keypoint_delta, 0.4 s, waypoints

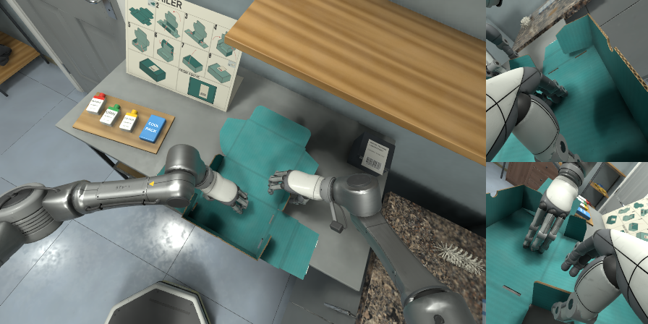R 200 665 185, -14 99 2, -87 -13 48, 50, tips 13 17 134, 25 84 135, 6 84 136, -11 84 132. L 22 721 169, 2 100 0, -96 2 28, 101, tips 10 5 133, 25 -113 135, 6 -111 136, -11 -113 132. Base. Camera 738, 11 91 40, 99 -12 0

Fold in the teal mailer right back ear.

R505501511517492473521510463t500500500i500501500m500500500r500500500 L504513502485496499495505499t500501501i500500500m495492501r500500500 B500500500
